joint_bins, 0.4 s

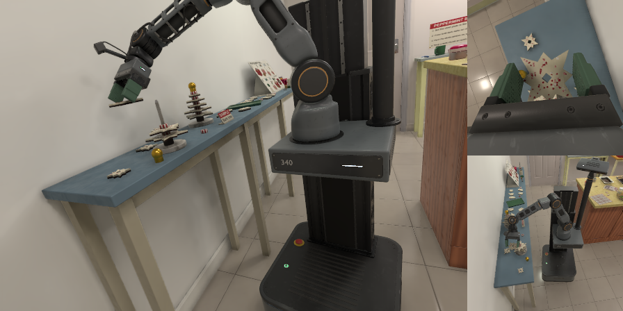R joints 66 19 91 -133 -57 -85, 380 -432 1052, 69 -4 -73, -5 -100 1, 73. Torso joints 424. Base. Camera 752 226 1042, -74 -60 -32, -57 80 -20

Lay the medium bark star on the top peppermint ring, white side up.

155 103 159 131 107 95 197 128 128 128 128
